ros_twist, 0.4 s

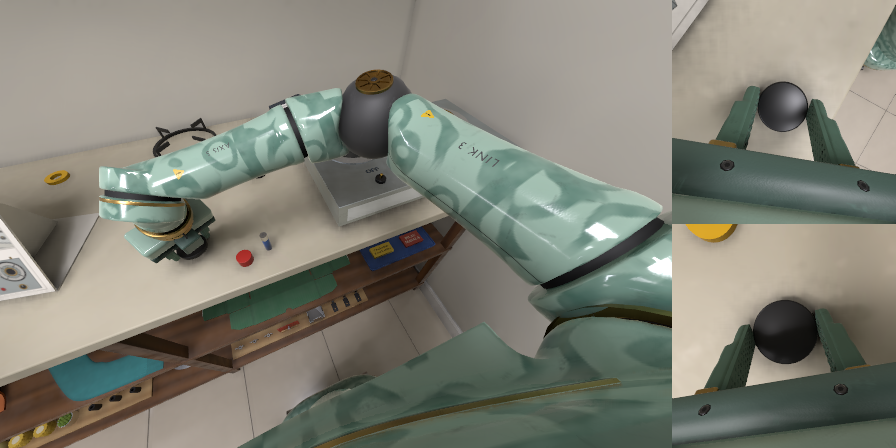R 510 155 23, 34 21 -92, 51 -86 -1, 57. L 436 575 25, 10 -40 -91, -96 -28 1, 45. Base. Camera 176 -28 408, 55 -23 -80, -38 -93 0

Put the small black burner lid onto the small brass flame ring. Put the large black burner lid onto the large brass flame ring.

right_twist: {linear: {x: 0.003, y: -0.013, z: 0.035}, angular: {x: 0.00, y: 0.00, z: 0.00}}
right_gripper: {position: 0.044}
left_twist: {linear: {x: 0.004, y: -0.015, z: 0.034}, angular: {x: 0.00, y: 0.00, z: 0.00}}
left_gripper: {position: 0.032}
cmd_vel: {linear: {x: 0.000, y: 0.000}, angular: {z: 0.000}}
